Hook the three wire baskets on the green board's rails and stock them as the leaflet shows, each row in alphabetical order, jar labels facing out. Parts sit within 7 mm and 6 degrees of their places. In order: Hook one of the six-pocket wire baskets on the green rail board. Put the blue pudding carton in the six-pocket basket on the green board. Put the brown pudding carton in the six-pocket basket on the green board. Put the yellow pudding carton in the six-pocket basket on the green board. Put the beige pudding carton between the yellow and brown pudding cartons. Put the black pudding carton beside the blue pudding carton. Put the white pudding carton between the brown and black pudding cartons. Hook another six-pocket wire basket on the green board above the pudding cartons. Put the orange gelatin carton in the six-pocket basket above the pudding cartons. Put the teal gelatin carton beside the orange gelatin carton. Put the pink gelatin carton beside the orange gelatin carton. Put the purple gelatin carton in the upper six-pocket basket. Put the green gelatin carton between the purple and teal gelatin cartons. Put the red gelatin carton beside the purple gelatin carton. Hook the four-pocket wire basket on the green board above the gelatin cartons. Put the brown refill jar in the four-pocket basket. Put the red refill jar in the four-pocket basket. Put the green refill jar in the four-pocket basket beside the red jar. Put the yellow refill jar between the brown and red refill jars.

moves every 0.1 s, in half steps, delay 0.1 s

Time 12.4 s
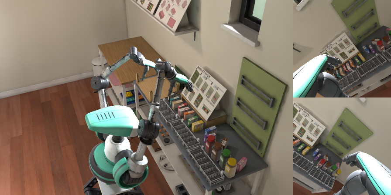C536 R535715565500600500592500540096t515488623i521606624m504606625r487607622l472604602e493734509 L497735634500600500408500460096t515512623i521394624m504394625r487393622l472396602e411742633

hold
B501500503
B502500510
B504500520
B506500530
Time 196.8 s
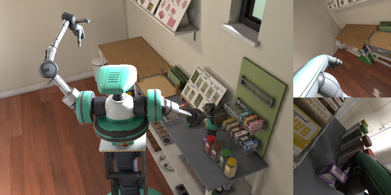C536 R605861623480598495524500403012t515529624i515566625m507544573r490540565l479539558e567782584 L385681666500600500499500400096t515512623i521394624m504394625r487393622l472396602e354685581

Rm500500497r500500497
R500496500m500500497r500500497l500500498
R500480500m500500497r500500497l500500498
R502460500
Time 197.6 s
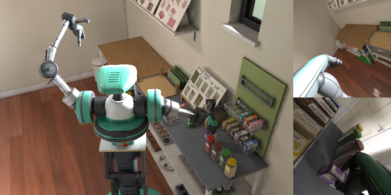C536 R605850623480598495526500403011t515529624i515566625m507544566r490541558l479540553e571775579 L385681666500600500499500400096t515512623i521394624m504394625r487393622l472396602e354685581

R502462500500464500500m500501498r500501499l500501499
R504464500500462502500
R504464500500462502500
R504464500500464500500r499501499
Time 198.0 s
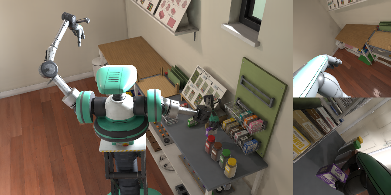C536 R606841623482598490549500413012t515529624i515566625m507545563r490541557l478541551e575766574 L385681666500600500499500400096t515512623i521394624m504394625r487393622l472396602e354685581

R502468500500466500500
R502470502500468502500e508464487
R502470502500468502500e499506470
R504468496500466500500
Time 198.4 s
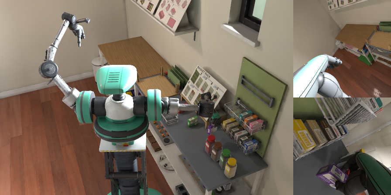C536 R606834623485598486569500428012t515529624i515566625m507545563r490542556l478541551e578755571 L385681666500600500499500400096t515512623i521394624m504394625r487393622l472396602e354685581

R506466497500464500500
R508464499500464500500
R506464499500464498500
R506466499500464498500
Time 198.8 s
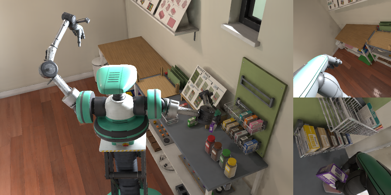C536 R608827623488598482586501449012t515529624i515566625m507545563r490542556l478541551e577760562 L385681666500600500499500400096t515512623i521394624m504394625r487393622l472396602e354685581

R506466499500462500500
R506466499500462500500
R504464498500464498500
R506464499500464498500e484522466
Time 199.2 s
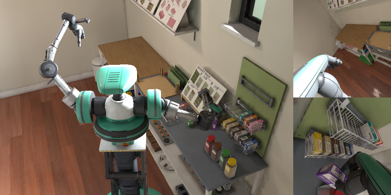C536 R609820622494598480597501474012t515529624i515566625m507545563r490542556l478541551e575764554 L385681666500600500499500400096t515512623i521394624m504394625r487393622l472396602e354685581

R506466499500462500500e482526466
R506466499500462500500e481524468
R506466497500462500500e481524472
R506466499500464500500e481522474
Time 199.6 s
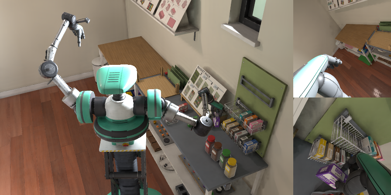C536 R611812622500598479600501502012t515529624i515566625m507545563r490542556l478541551e571768547 L385681666500600500499500400096t515512623i521394624m504394625r487393622l472396602e354685581

R506466497500464500500e481520476
R506466497500462498500e480522480
R506466499500462498500e480522480
R506466499500464500500
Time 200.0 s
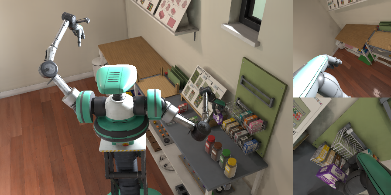C536 R613805622506598480596500529012t515529624i515566625m507545563r490542556l478541551e567773541 L385681666500600500499500400096t515512623i521394624m504394625r487393622l472396602e353684581

R506464497500464500500
R508466497500462500500e485520490
R508468497500462500500e486524496
R508468499500462500500
